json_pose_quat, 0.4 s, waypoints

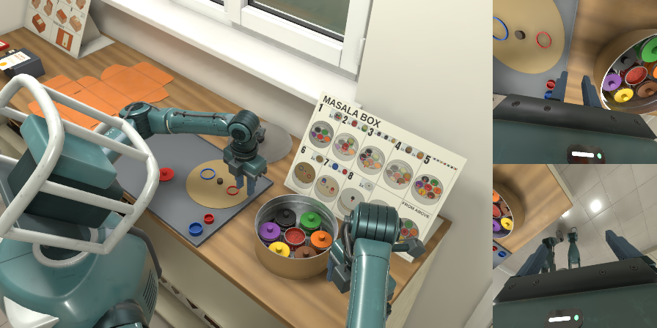R 442 -238 290, 0 0 -100, 0 -100 0, 110. L 466 242 116, 1 -1 -100, 37 -93 1, 28. Base. Camera 86 -553 1035, 31 65 -69, 90 -43 0
{"right": {"position": [0.442, -0.238, 0.290], "rotation": [0.001, -1.000, 0.001, 0.000], "gripper": 0.110}, "left": {"position": [0.466, 0.242, 0.116], "rotation": [0.004, 0.982, 0.188, 0.004], "gripper": 0.028}, "base": [0.000, 0.000, 0.000]}

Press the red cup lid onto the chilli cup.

{"left": {"position": [0.385, 0.368, 0.100], "rotation": [0.003, 0.982, 0.188, 0.002]}}
